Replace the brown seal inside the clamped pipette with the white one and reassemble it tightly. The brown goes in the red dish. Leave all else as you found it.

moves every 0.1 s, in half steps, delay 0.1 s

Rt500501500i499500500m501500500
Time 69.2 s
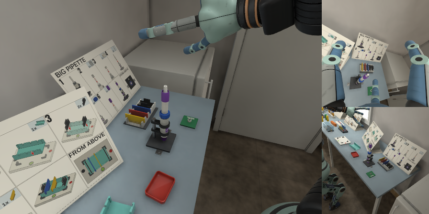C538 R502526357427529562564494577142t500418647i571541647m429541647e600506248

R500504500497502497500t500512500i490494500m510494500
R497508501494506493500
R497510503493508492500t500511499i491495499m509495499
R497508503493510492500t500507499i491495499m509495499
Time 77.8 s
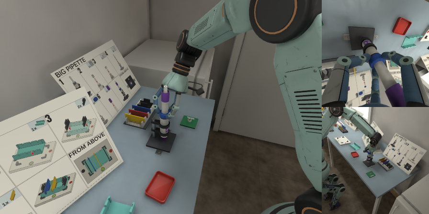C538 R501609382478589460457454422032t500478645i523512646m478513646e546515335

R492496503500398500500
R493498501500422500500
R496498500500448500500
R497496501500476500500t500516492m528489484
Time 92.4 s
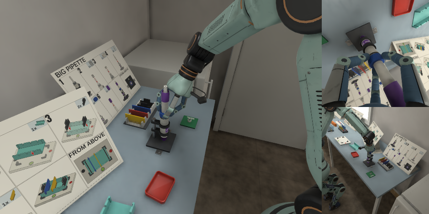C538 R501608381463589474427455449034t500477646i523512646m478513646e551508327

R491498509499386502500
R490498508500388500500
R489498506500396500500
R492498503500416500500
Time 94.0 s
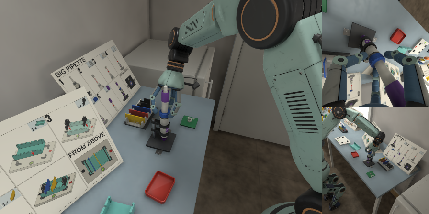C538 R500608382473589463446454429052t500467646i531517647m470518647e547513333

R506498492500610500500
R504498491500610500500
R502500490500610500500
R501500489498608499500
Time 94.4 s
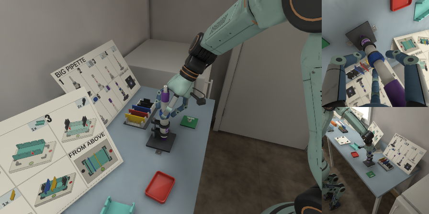C538 R501607381454589497411454493054t500465647i531518647m470518647e554503316

R500500491498596499500
R498500495500584500500
R498500495499576497500
R498500495499564497500
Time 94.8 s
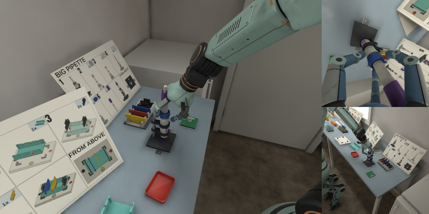C538 R501607380462589525426455549054t500465647i531518647m470517647e558499303

R495500496500556500500
R497502497500552500500
R496500498498550499500
R496500498500552500500
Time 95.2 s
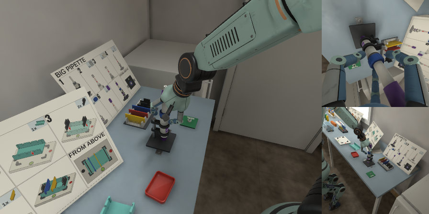C538 R500607380474589538451454574054t500465647i531518647m470517647e558498301

R496500498501554498500
R496498500501556498500
R497500503502556501500
R495500502502572501500
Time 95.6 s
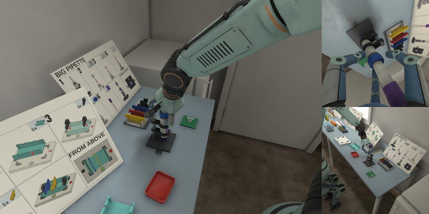C538 R499607379491589545483454587054t500465647i531518647m470517647e555499302

R491500500500596500500
R488500501500608500500
R490502502500612500500
R494502504500612500500
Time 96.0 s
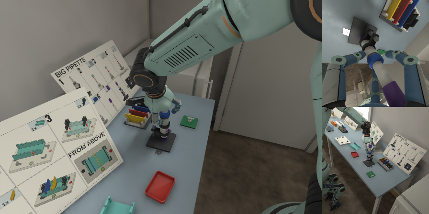C538 R498607380525589538550454574054t500465647i531518647m470518647e542506310

R495502506500610500500
R496500509500610500500
R498500510500608500500t500502500i498499500m503498500
R500500509498592499500t500512500i490494500m511494500
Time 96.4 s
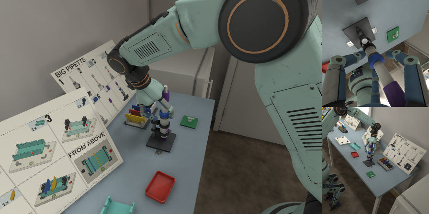C538 R498607381545589507588455512053t500466647i531518647m470517647e531517324

R502500505498568499500i490494500m511494500
R501500503500540500500t500512500i489494500m511493500
R499500502500516500500t500505500i496498500m500500499
Rt500504498i493497497m508494496
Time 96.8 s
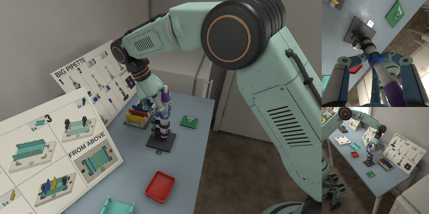C538 R498607381545589491587454482036t500476648i524513648m477514649e529522330

R500502500t500510495i486493493m516490492
Rt500511494i484491492m518488491
hold
R500500500500492500500t500510496i485492493m517490492
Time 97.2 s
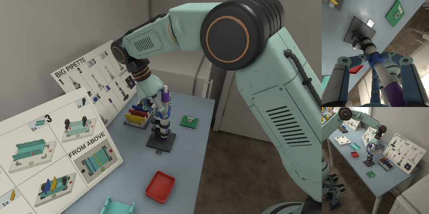C538 R498608381545589490587454482034t500477646i523513647m477513647e529522330

R499498497500472500500i484492493
R498498495502446501500i485493493m517492492
R499500493502418501500i485492493m518492492
R502498492500398500500t500512495i483491492m520491491
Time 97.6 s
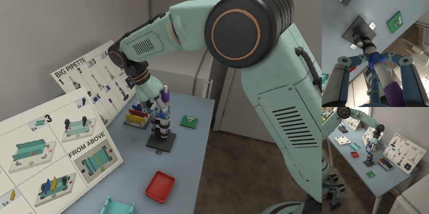C538 R498608381545589508587454516034t500477646i522513646m477512647e531517323

R504498491500390500500t500514494i481489491m522490490
R505498494502390501500t500515493i480489489m524490488
R507498494502390501500i480489490m524490489
R508498497500388500500
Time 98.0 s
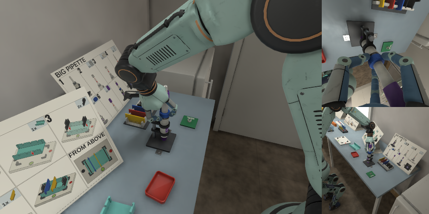C538 R499608380524589540546454576033t500477646i522512646m477512647e543506310

R510498498498390499500
R511498501499398502500
R507498503499420502500
R505498503500438500500
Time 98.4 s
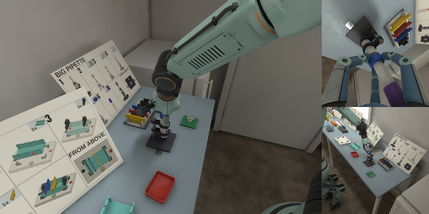C538 R500607379491589545482454587033t500477646i523512646m478512646e555499302

R504498502498446499500
R504498502497448501500
R503498503499448502500t500510496i484494494m517495494
R503498503500448500500
